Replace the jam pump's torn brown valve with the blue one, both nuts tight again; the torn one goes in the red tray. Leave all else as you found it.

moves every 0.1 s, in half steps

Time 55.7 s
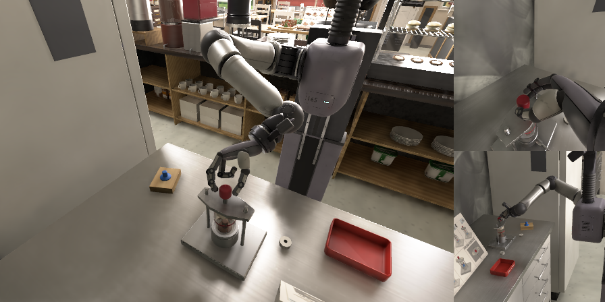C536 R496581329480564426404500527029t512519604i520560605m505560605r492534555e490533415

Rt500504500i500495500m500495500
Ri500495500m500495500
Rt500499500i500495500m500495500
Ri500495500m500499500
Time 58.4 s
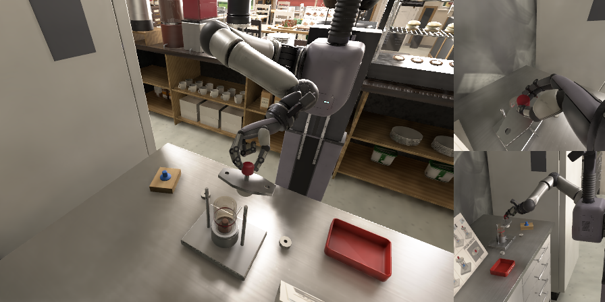C536 R510575339486564425402500518018t512523604i520554605m505554605r492536547e490529418

R585590512500480500500e518542453
R582592509500480500500e522548451
R579588512500482500500
R575584514500486500500
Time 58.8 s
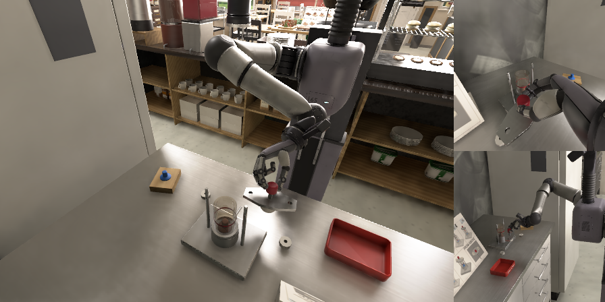C536 R523590341494564424400499507018t512523604i520554605m505554605r492536547e494537409

R557572515500490500500
R537562511500494500500t505527489i498486495
R517552506
R507542503
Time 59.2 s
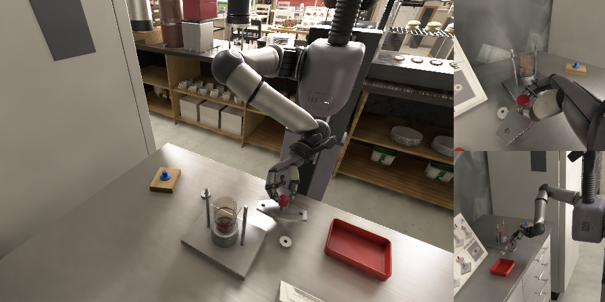C536 R533604343498564423400499501018t512523604i520554605m505554605r492536547e498544403

R503524504
R502510501t503521493i498489497m499490496
Rt501507498i499496499m500497499
R502500501t500499500i500501500m500501500
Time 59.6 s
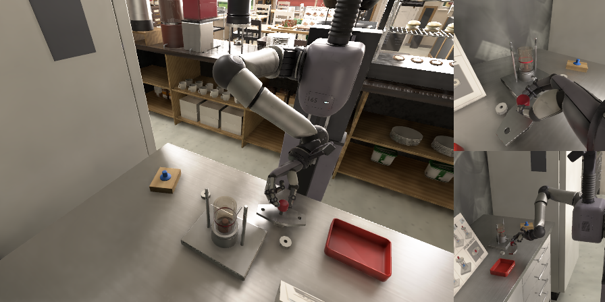C536 R533608343499564423400499501018t513523604i520554605m505554605r492536547e499546402

Rt500498500i500502500m500502500
Rt500497500i500503500m500503500
Rt500496500i500504500m500504500
Rt500495500i500506500m500506500r500499504
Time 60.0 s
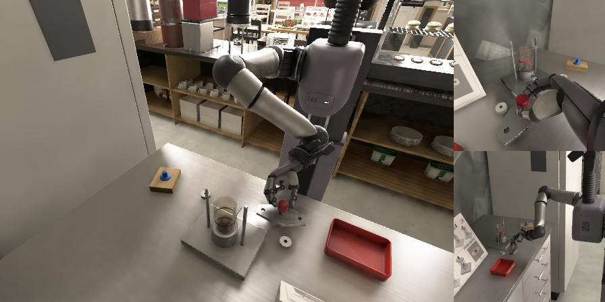C536 R533608343499564423400500501026t513519604i520558605m505558605r492536547e499546402

Rr500498505
Rr500498506
Rr500499504
Rr500500503
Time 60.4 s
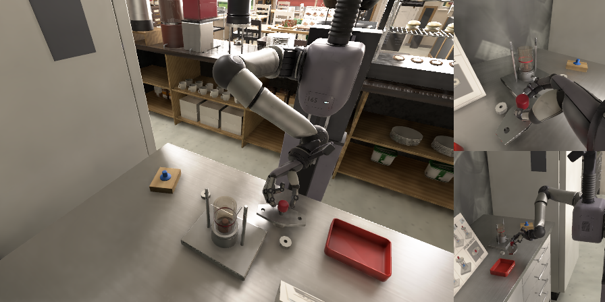C536 R533608343499564423400500501034t513516604i520563605m505562605r492534553e499546402

Rr500500502
hold
hold
R502488514500498500500
R500476527
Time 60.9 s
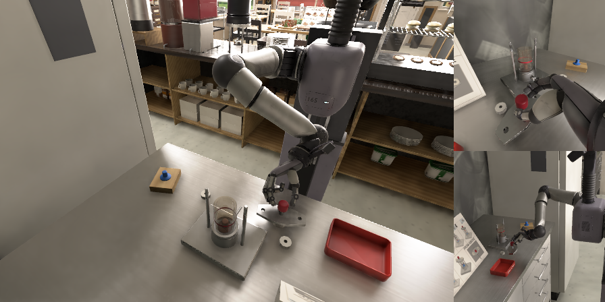C536 R533607344499564423400500501034t513516604i520563605m505562605r492534555e498545402

R493460532505492503500
R487450527511486505500
R476446508518478509500
R468450493523472511500t500496500i500504500m500505500e465448559
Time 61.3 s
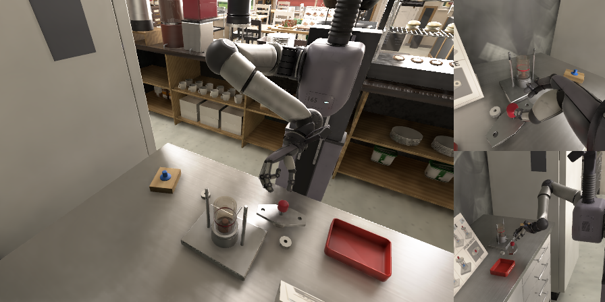C536 R530599348504570429400496491034t513516604i520563605m505562605r492534555e494538409

R460456483526470515500t500487500i500513500m500513500
R456462481526468515500t500486500i500514500m500515500
R458468482526468515500t500489500
R460472481526466515500
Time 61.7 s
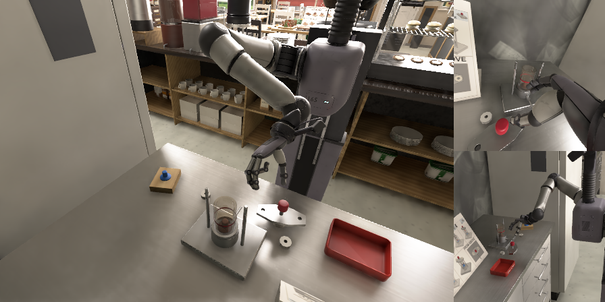C536 R523593345509580441404491473061t512503604i520576606m505577605r492534555e488530419

R460474483526468515500
R456474481526468515500
R455474478524468514500
R454474475526466515500
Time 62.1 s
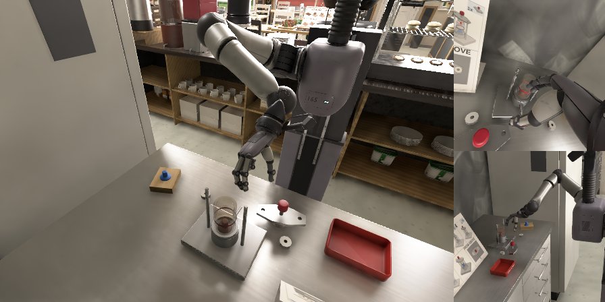C536 R514589342512590458414489450065t512500604i520577605m505578605r492534555e487525427

R453474473526468515500
R455476469526468515500
R458480466526468515500
R463482466526466515500
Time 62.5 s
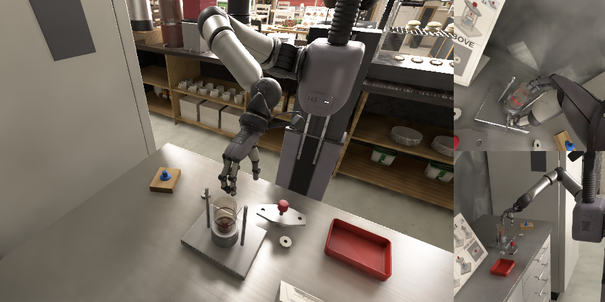C536 R506585337510597476427491432065t512500604i520577605m505578605r492534555e487521429

R466482466526466515500
R468482465524468514500
R469484463522468515500
R473488465522470515500
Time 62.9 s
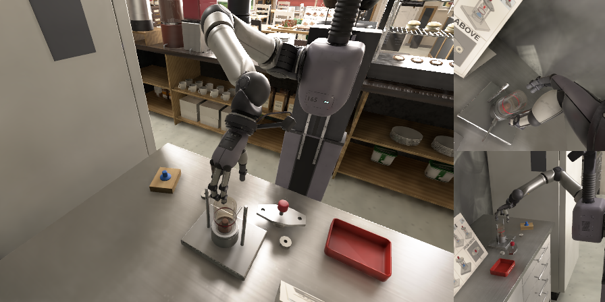C536 R499583331505600492443497418065t512500604i520577605m505578605r492534555e490520425

R478492472517476511500
R487494480512484508500
R494494490506492505500
hold
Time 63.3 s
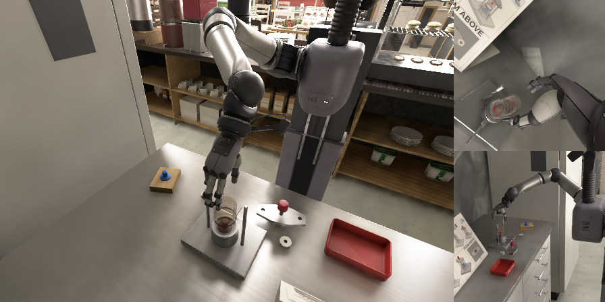C536 R496582327500600500451500413065t512500604i520577605m505578605r492534555e492521421

hold
hold
R503500499500500500500
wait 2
R504498502
hold
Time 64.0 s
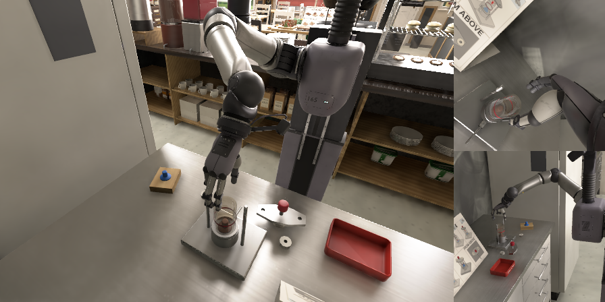C536 R496582327500600500451500413065t512500604i520577605m505578605r492534555e492521420

hold
hold
R502514501
R502530501
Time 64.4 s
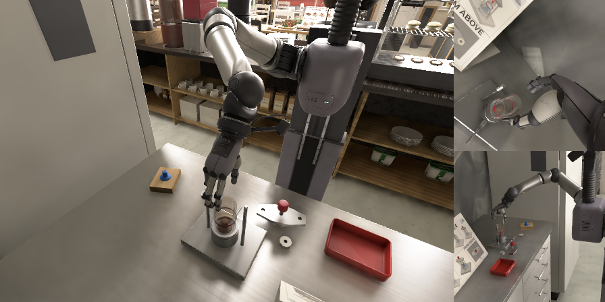C536 R496583328500600500451500413065t512500604i520577605m505578605r492534555e492521420

R502546501
R503548499
R503546499
R502538501
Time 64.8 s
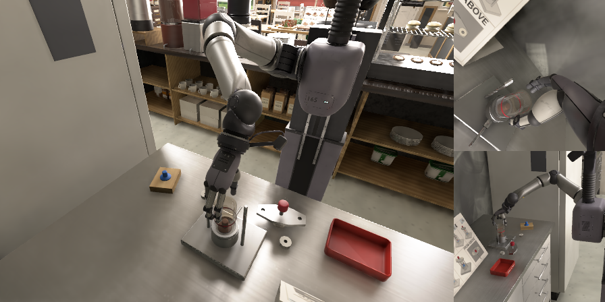C536 R496592327500600500451500413065t512500604i520577605m505578605r492534555e492524418

R502524501
Re496510498
hold
Rt500505500i500497500m500496500
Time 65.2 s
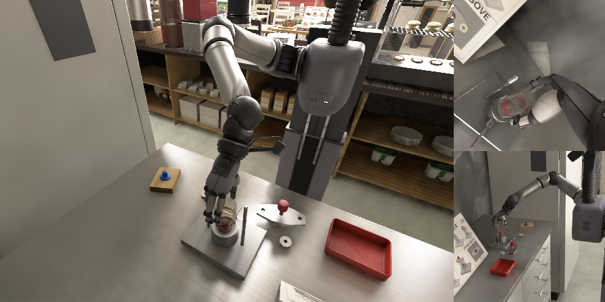C536 R496594327500600500451500413065t512500604i520577605m505578605r492534555e491526418

Rt500506500i500496500m500495500
Rt500506500i500496500m500495500
Rt500505500i500496500m500495500
Rt500505500i500496500m500495500
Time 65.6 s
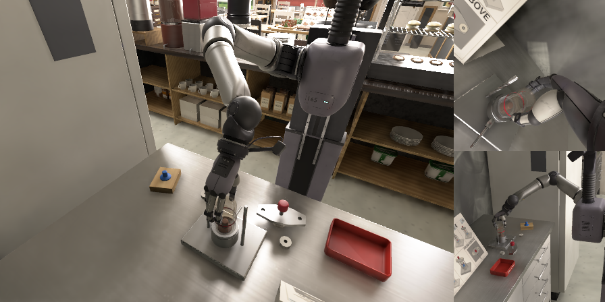C536 R496594327500600500451500413053t513507604i520573605m505572605r492534555e491526418

Rt500505500i500495500m500495500
Rt500505500i500495500m500495500
Rt500499500i500495500m500495500
Rt500501500i500499500m501500500
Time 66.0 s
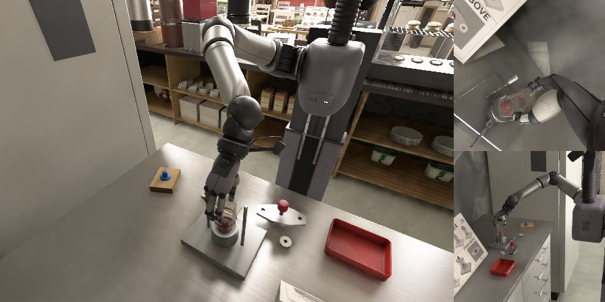C536 R496594327500600500451500413046t512508604i520567606m505567605r492534555e491526418

Rt500508500i499498500m500498500
Rt501516499i499496500m500496499r500500498
Rt501519497i499493499m500492498
Ri499492499m500492498r500500497
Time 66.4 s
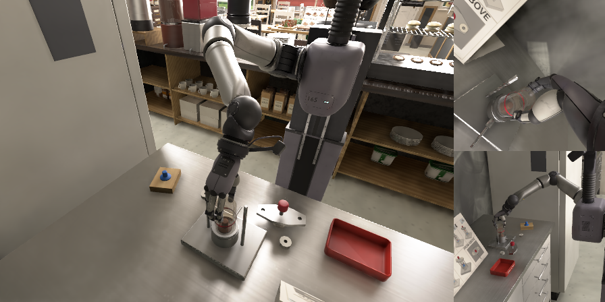C536 R496594328500600500451500413044t513511605i520568606m505568605r492534554e491526418

R502492501t501518497i499490499m500490498
R502486501r500500498
R503482499r500500498
R503482499r500500498
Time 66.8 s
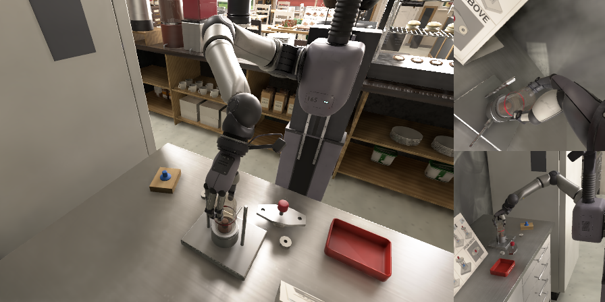C536 R496593327500600500451500413043t513512604i520568606m505567605r492534551e491525418

hold
R502492501r500501498
hold
hold
Rr500501498
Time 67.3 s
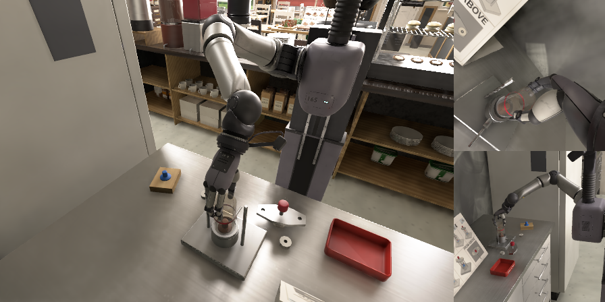C536 R496591327500600500451500413043t513512604i520568606m505567605r492535549e491525419

hold
hold
R504480502
R504458502
R504422500499502502500
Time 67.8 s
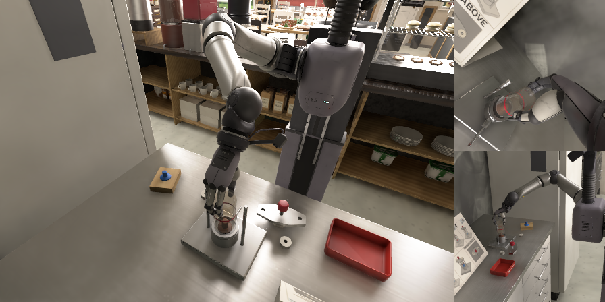C536 R496588328500600500451501413043t513512604i520568606m505567605r492536547e491524419

R505398503
R508384511
R509394527500502500500
R511442561500506500500
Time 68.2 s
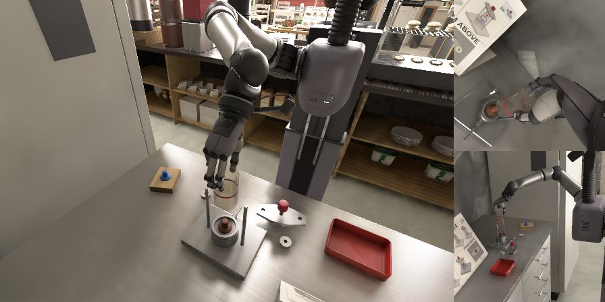C536 R497570329500600500450500414043t513512604i520568606m505567605r492536547e493517423

R506498592500508500500
R483544603500512500500
R455564594500512500500
R429574572502512501500
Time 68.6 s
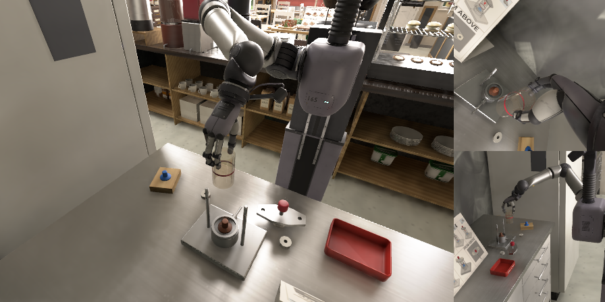C536 R494574346500600499444499417043t513512604i520568606m505567605r492536547e487517437

R417578553502512501500
R409582527502512501500e473548524
R406582501500512500500e479548497
R411578472500512500500
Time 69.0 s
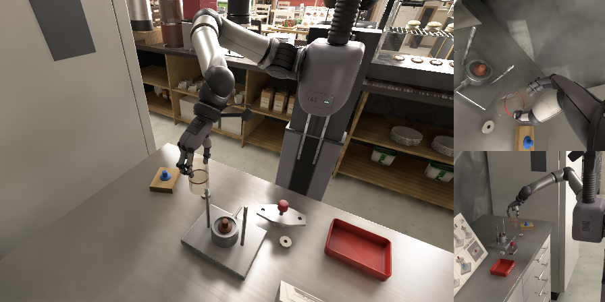C536 R478588352500600500438500421043t513511604i520568606m505567605r492536547e481525443

R421572453500512500500
R443566452
R465560463499506502500
R485552481
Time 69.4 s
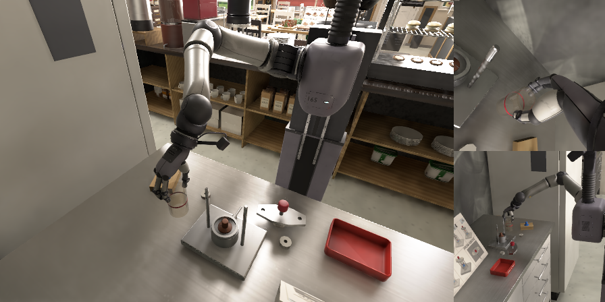C536 R466600345500600500434500425043t513512604i520568606m505567605r492536547e482531433

R495542491
R501526498
R503510499t501513498i500493499m499493498
Rt500505500i500498500m500498500
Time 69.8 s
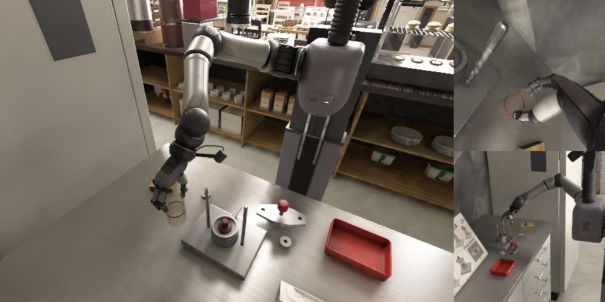C536 R465607343499600500433499425043t513511604i520568606m505567605r492536547e482533430

Rt500499500i500501500m500501500
Rt500498500i500502500m501502500
Rt500497500i500503500m500503500
Rt500496500i500504500m500504500
Rt500493500i500506500m500507500r500499504
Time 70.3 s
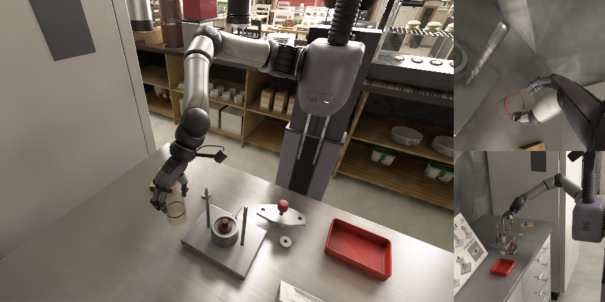C536 R465607343499600500433499425051t512508605i520571606m505571605r492536547e482533430

hold
Rt500497500r500500505
Rr500499505
Rr500499504
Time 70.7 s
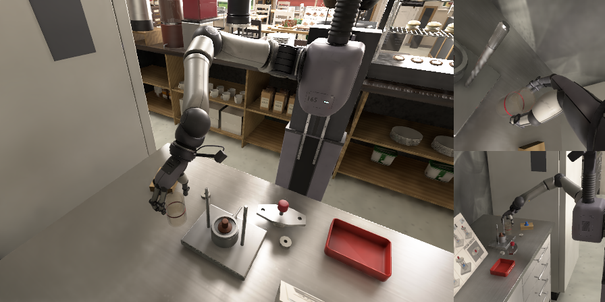C536 R465607343499600500433499425061t512502605i520576606m505576605r492535552e482533430

Rr500499503
hold
hold
R502482501
R504462502
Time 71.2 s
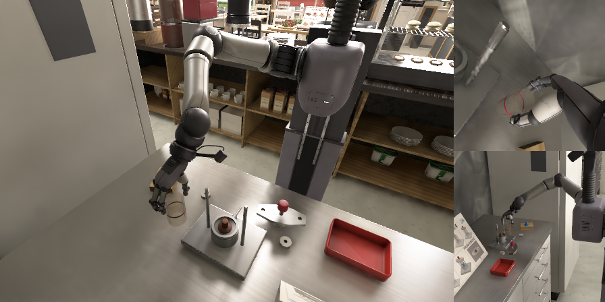C536 R465607343499600500433499425061t512502605i520576606m505576605r492534555e482533430

R508440502498504499500
R515432505495508497500
R525446512488518497500
R530470517482526496500t500504500i500497500m500496500
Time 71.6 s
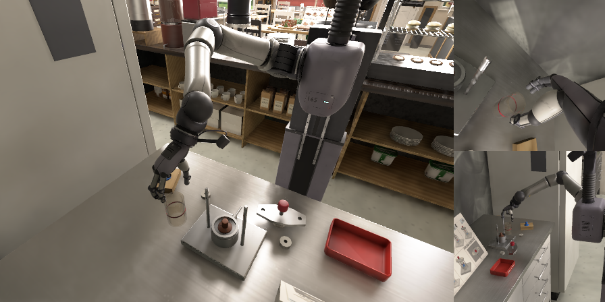C536 R467596344501600496430498429061t512502605i520576606m505576605r492534555e482528434

R536490522478532496500t500511500i500489500m500488500
R539498521475534497500t500511500i500489500m500488500
R541502522473536496500t500511500i500489500m500488500e491510522
R541502520473536496500t500509500i500495500m500495500
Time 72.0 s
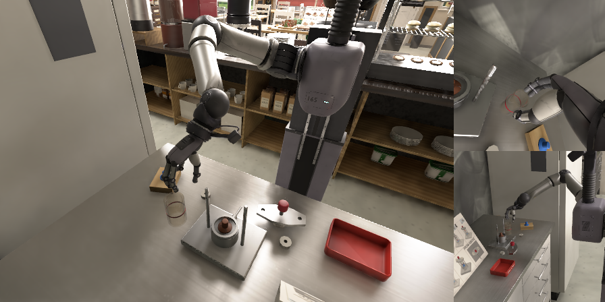C536 R473595347501598482417490446038t512513605i520564606m505564606r492534555e481528438

R541502520473536496500t500503500i500495500m500496500
R540500517475536497500t500503500
R540500515473536496500t500503499i500496499m500496499
R537502511473536496500t500502500i500499500m500499500
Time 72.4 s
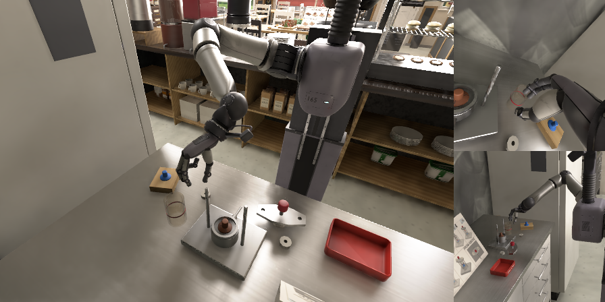C536 R479595350498595468407486465029t512518605i520560606m505560605r492534555e480529439

R540504508473534496500
R545504504475534497500
R548504497475536497500
R548504488475536497500
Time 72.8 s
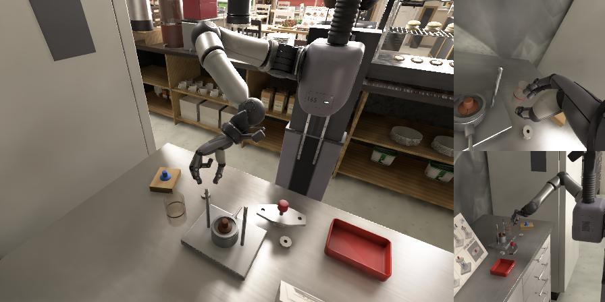C536 R487596351490587452402485491027t512520605i520559606m505559605r492534555e482531434

R548506479476536495500
R547506472476536495500
R543506472475536497500
R537504474473534496500e524530441
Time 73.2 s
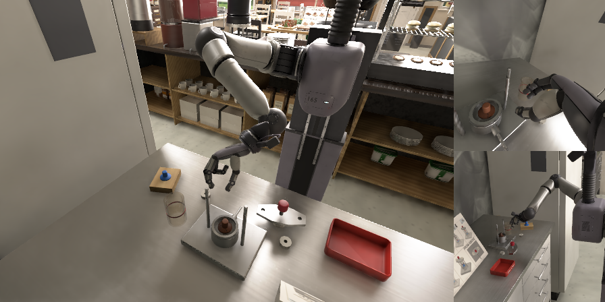C536 R494597346481579442402488516027t512520605i520559606m505559605r492534555e486533421

R532504475473534496500e527528444
R529504476473534496500e527528449
R529504476475534497500
R529504476479532498500
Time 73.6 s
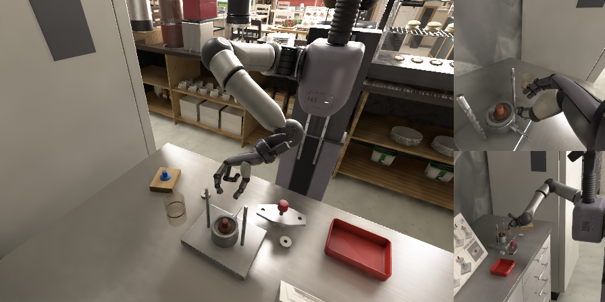C536 R499598341470570435408495538027t512520605i520559606m505559605r492534555e491538412

R525502481483524498500
R519502485487516498500
R510500494494510499500
hold
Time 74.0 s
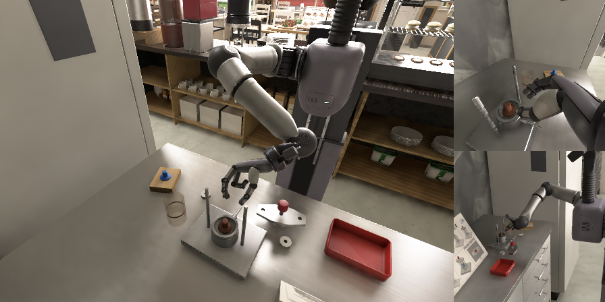C536 R502598338462565434413500549027t512520605i520559606m505559605r492534555e495541406

hold
hold
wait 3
R494510488
R487520476497498501500
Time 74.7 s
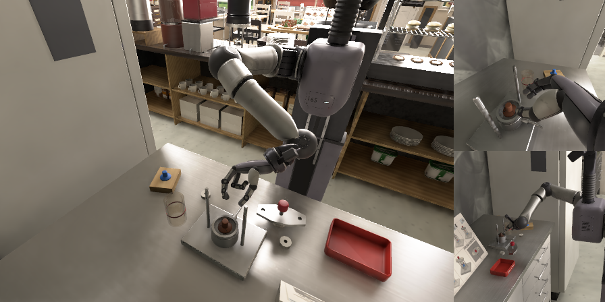C536 R501599337462565434413500550027t512520605i520559606m505559605r492534555e496541406

R482532464
R481536462
R482534464
R487528472
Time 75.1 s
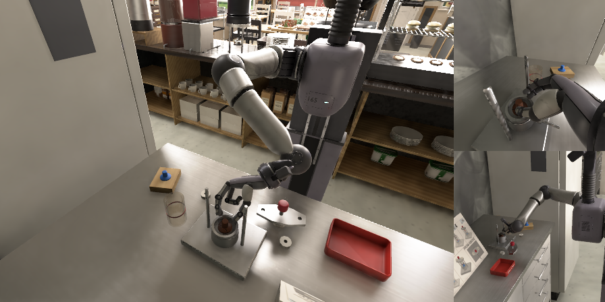C536 R498605330462564433413500550027t512520605i520559606m505559605r492534555e498545403

R493514483
hold
R501500498
Rt500505500i500495500m500495500
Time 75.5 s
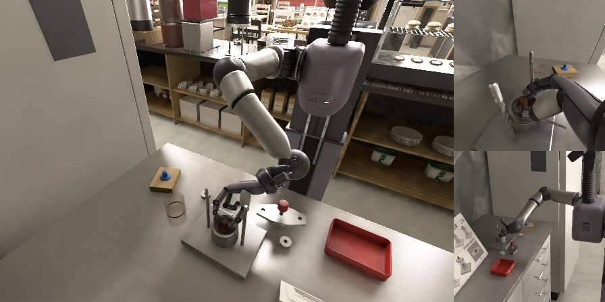C536 R497607329462564433413500549026t512520605i520559606m505559605r492534555e499547402

Ri500494500
Rt500505500i500494500m500494500
Rt500505500i500493500m500494500
Rt500505500i500494500m500494500
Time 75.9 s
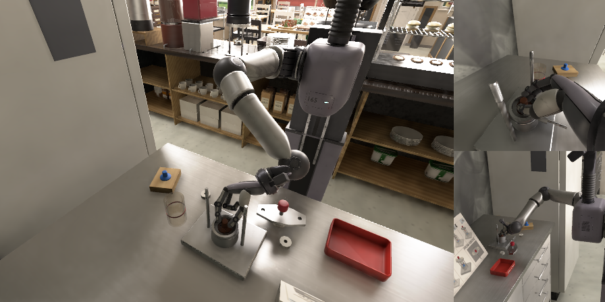C536 R497607329462564433413500549012t513526605i520551606m505551606r492534555e499547402

Rt500505500i500493500m500494500
Rt500500499i500494499m500499499
Rt500506498i499497498m500498498
Rt501511497i498496498m500496498r500500498
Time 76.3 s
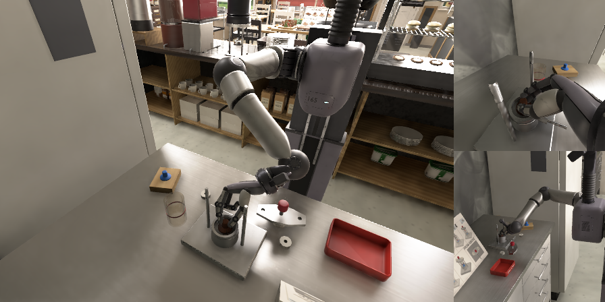C536 R497607329462564433413500549010t512526605i520548606m505549605r492534555e499547402

Rt501513496m500496498
R502496501t501510498m500497499r500500497
R502488501
R502478501m499496499r500500498
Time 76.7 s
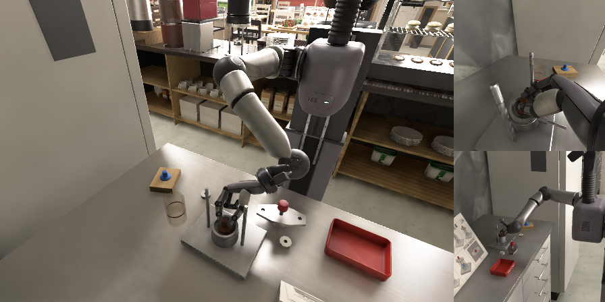C536 R497606329462564433413500549009t513528605i520549606m506550605r492534552e499547402

R502472501t501509497i499494498m499496498r500500498
R504472502r500500498
R504480502r500500498
Rt501510497r500500498
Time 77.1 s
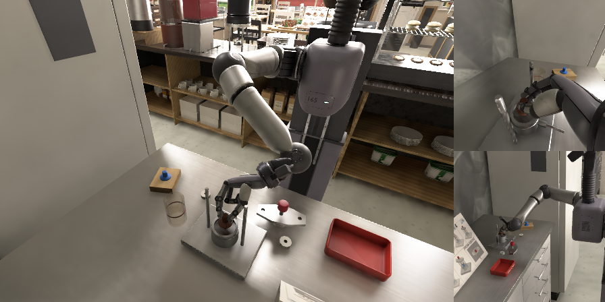C536 R497602329462564433413500549009t513528605i520549606m505549605r492534550e498544403

Rr500501498
hold
Rr500501499
Rr500501499
Rt501511497m500496499
hold
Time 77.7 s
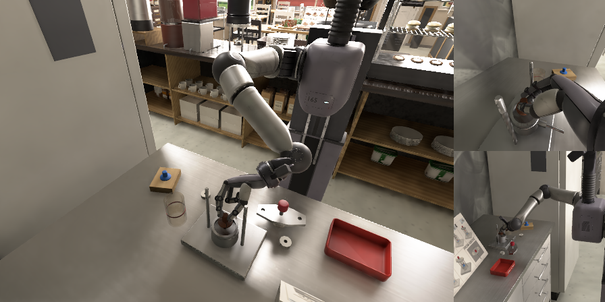C536 R497602329462564433413500549009t513528605i520549606m505550605r492535548e498544403

hold
R507486503500498500500
R515472510502494501500
R539466521502484501500
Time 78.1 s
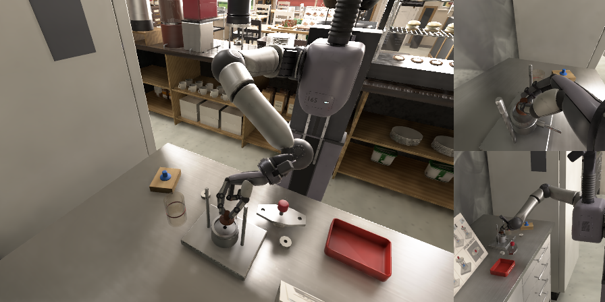C536 R498600329463564433412500548008t512528605i520549606m505550606r492535547e498543403

R566472530500472500500
R592480529500464500500e492482512
R606484520500460500500i499493497m500495497r500501499
R603488508500458500500
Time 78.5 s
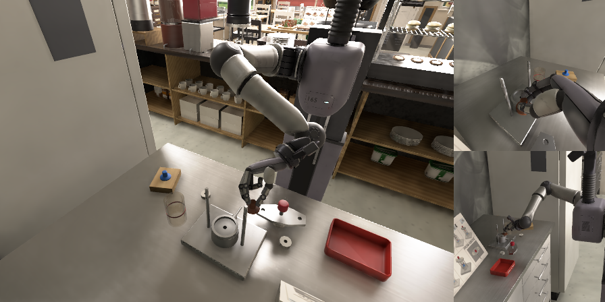C536 R515596334479564426404500527008t512528605i520548606m505549605r492536547e497539405

R595492497500456500500m500495498
R593496487500456500500t501511496i499494498
R596498482500456500500
R602498478500454500500
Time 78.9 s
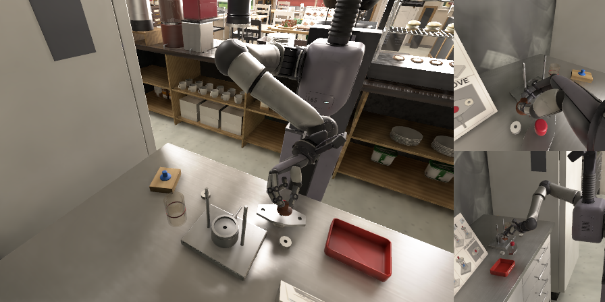C536 R530595332497564423400500503008t513528604i521548605m505549605r492536547e500537403

R605498476500454500500
R603502476500454500500
R600506477500456500500
R596512480500456500500e523512480
